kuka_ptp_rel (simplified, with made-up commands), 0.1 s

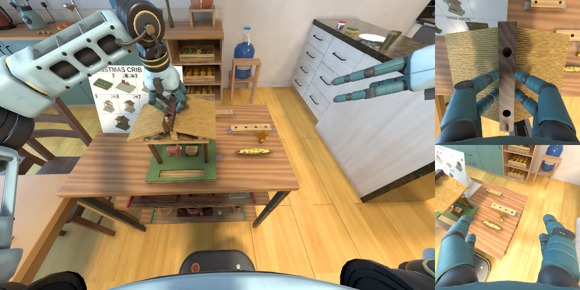R joints 33 63 21 123 88 -100 99, 442 -334 370, 69 32 -64, 42 -91 0, 112, tips 19 -66 131, 19 66 131, -19 66 131, -19 -66 131. L joints 102 33 -79 90 -90 100 -33, 527 124 262, 21 0 -98, 0 -100 0, 20, tips 19 17 131, 19 -19 131, -19 -19 131, -19 17 130. Torso joints 643. Base. Head -2 50. Camera 131 -4 539, 64 -2 -77, -3 -100 0

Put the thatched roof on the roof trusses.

L: GRIP(4.7)
